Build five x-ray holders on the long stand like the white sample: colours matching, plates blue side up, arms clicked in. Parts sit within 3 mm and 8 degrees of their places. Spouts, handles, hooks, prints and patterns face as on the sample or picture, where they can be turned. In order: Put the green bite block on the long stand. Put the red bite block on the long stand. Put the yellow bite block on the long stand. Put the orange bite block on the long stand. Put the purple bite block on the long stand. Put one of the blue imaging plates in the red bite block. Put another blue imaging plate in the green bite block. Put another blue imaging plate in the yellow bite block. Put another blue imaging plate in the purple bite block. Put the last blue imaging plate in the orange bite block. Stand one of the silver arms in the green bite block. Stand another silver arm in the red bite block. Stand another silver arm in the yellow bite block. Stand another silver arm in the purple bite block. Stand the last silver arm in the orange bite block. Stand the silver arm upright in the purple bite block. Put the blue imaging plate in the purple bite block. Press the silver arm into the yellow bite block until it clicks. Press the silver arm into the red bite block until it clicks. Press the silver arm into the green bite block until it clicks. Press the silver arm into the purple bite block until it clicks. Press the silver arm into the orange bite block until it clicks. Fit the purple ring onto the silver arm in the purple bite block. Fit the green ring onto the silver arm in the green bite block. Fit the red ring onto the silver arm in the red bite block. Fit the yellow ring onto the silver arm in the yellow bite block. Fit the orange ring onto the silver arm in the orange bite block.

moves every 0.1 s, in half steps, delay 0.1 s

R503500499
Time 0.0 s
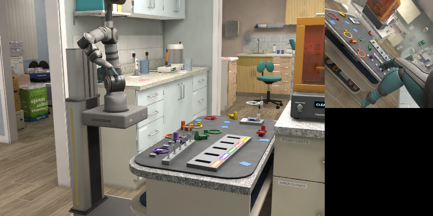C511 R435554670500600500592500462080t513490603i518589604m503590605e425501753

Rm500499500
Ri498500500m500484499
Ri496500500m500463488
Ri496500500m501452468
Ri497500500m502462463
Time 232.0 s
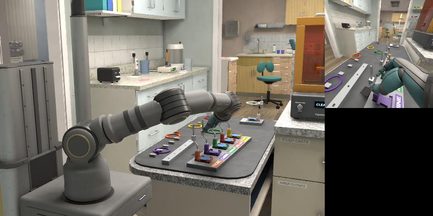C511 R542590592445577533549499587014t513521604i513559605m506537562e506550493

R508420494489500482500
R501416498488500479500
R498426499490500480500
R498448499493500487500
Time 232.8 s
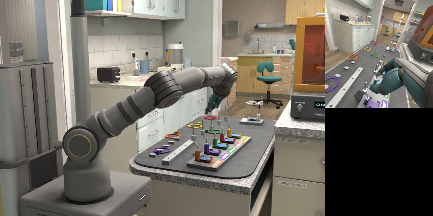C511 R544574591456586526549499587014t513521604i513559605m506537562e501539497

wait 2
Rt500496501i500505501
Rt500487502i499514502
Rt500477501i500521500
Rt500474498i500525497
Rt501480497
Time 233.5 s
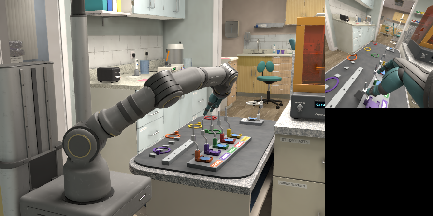C511 R544574591456586526549499587044t512501606i512578606m506537562e501539497

Rt500488497
hold
hold
hold
hold
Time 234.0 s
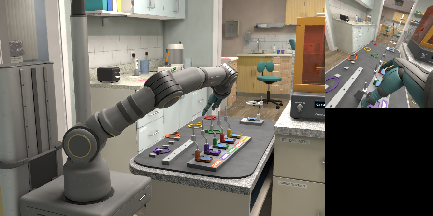C511 R544574591456586526549499587061t513489603i512588604m506537562e501539497

B498500500
B491500500
B480500500
B468500500
B457500500
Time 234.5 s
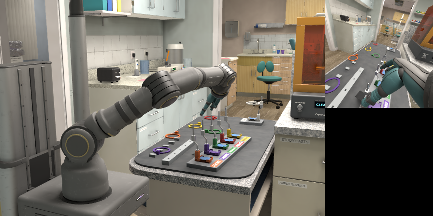C511 R539574593456586526549499587061t513489603i512588604m506537562e494539500

B448500500
B441500501
B437500501
B434500501
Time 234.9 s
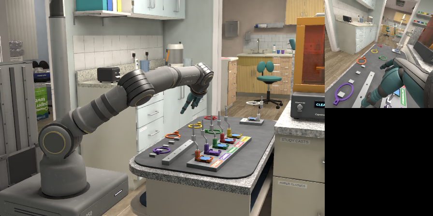C511 R518574603456586526549499587061t513489603i512588604m506537562e471539510

B434500500
B436500500
B440500500
B446500501
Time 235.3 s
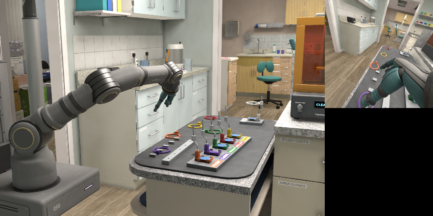C511 R492574614456586526549499587061t513489603i512588604m506537562e446539521

B455500501
B465500500
B477500500
B489500500
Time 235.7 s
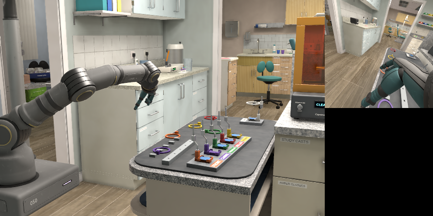C511 R475574622456586525549499587061t513489603i512588604m506537562e432539527

hold
hold
hold
hold
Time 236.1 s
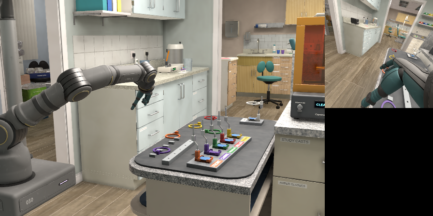C511 R474574622456586526549499587061t513489603i512588604m506537562e431539528

hold
hold
hold
B500504500
B500511500
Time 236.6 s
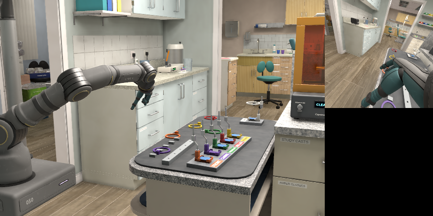C511 R474574622456586526549499587061t513489603i512588604m506537562e432539528

B500520500
B500529500
B500536500
B500543500
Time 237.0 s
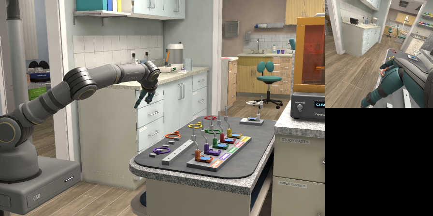C511 R479574633456586526549499587061t513489603i512588604m506537562e436539538

B500550500
B500556500
B500560500
B500564499
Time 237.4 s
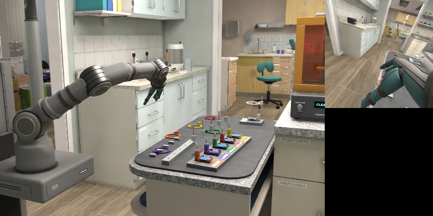C511 R488574654456586526549499587061t513489603i512588604m506537562e446539560

B500568499
B500571500
B500572500
B500572500
